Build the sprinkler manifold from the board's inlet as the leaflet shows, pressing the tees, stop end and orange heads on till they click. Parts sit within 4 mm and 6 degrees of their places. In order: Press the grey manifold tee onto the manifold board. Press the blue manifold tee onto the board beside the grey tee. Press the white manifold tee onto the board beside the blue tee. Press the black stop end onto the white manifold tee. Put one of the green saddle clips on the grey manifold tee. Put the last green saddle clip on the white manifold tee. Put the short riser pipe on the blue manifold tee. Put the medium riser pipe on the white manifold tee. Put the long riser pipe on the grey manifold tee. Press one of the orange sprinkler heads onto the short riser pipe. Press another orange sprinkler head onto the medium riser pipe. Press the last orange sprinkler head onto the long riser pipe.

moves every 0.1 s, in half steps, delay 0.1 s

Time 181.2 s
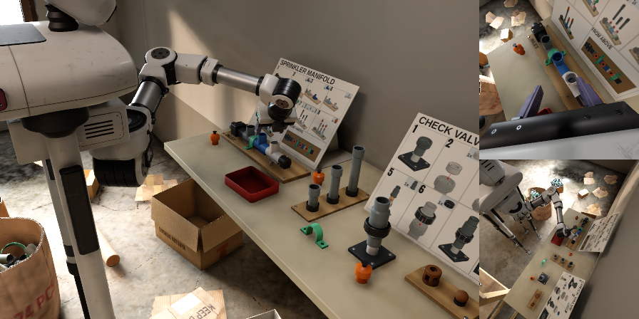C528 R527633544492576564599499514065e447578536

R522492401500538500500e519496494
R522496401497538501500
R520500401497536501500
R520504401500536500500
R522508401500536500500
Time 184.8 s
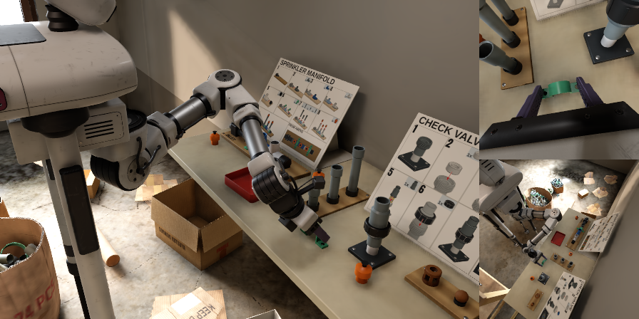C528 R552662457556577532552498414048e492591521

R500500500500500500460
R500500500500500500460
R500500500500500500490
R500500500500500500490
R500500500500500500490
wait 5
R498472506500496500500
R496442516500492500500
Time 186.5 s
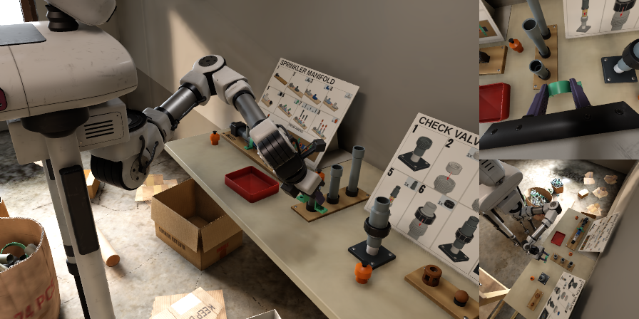C528 R550638474544577545573498432041e480580525

R488442579502462501500
R488450579500462500500
R486456578500462500500
R486462576502462501500
R486470576502462501500
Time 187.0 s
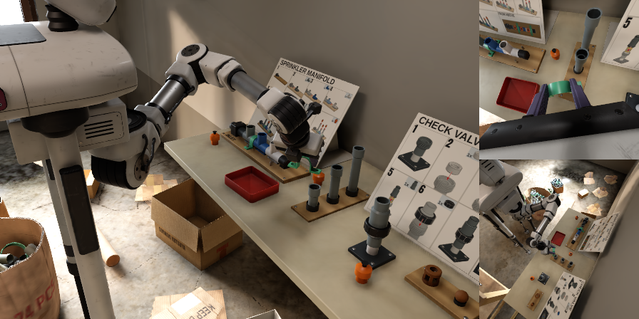C528 R546626495526577558592499461041e471574527

R486478578502464501500
R486484578501464498500
R486490578501462498500
R486498576500462500500
R486506576502462501500
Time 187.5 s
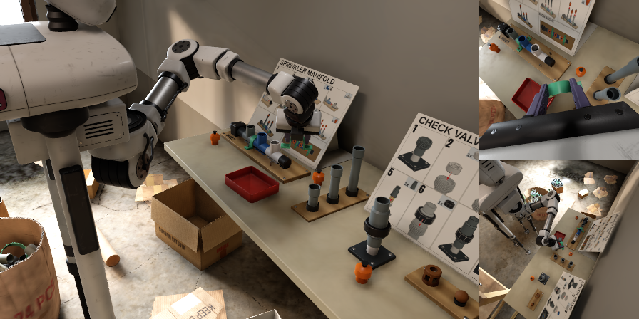C528 R543623513507577563600498491041e465573529

R484514577502464501500
R484522575500464500500
R484528575500462500500
R486538576502462501500
R486546576502464501500
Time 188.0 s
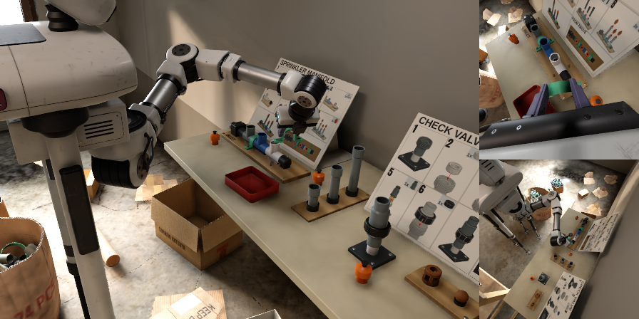C528 R539629534484577562597499526041e464577531

R485552573500466500500
R487556568501468498500
R490554554501474498500
R494548538500480500500e511508498
R496536522500488500500e510496495
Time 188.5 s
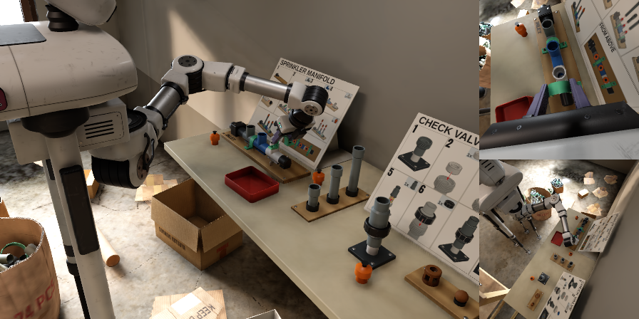C528 R536645551468577555585499552041e466584534

R498522510
hold
R500504500
hold
R500500500
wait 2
R500514500502500501500
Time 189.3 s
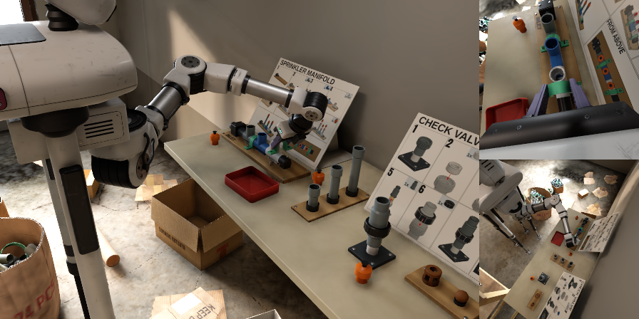C528 R535647552468577554585499553041e467584534

R502528501
R502532501
R501526498
R501526498
R500528500
